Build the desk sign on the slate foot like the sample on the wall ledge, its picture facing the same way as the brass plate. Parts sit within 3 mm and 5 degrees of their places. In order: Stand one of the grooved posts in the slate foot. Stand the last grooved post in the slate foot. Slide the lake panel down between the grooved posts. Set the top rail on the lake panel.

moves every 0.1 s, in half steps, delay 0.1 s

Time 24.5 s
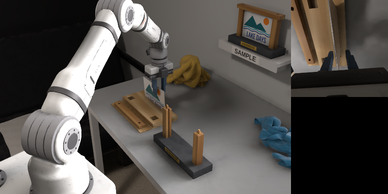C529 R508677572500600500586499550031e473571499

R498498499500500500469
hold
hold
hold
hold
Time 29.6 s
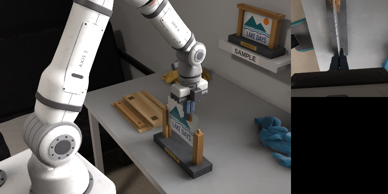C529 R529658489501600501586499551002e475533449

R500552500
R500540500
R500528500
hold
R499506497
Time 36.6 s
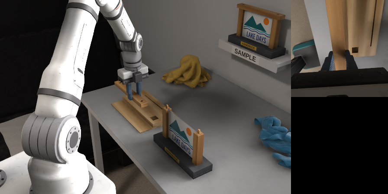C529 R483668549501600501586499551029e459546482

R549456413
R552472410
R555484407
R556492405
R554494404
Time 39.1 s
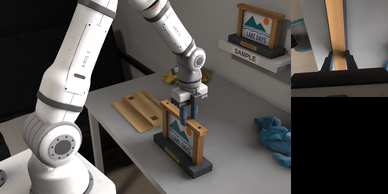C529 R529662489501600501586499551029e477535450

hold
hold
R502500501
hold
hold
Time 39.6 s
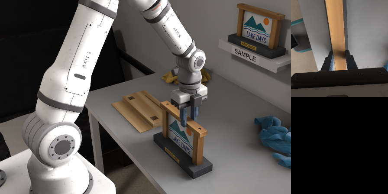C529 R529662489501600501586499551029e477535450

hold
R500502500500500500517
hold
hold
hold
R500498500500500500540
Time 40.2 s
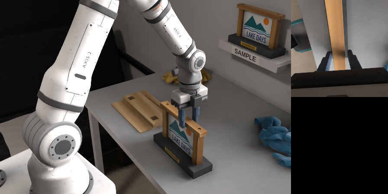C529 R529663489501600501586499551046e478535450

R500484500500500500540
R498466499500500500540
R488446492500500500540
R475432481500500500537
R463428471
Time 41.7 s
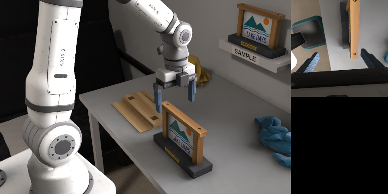C529 R517639480501600501586499551110e456524434

hold
hold
hold
hold
hold
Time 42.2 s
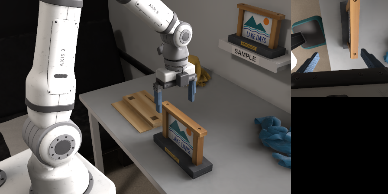C529 R517639480501600501586499551110e456524434

done
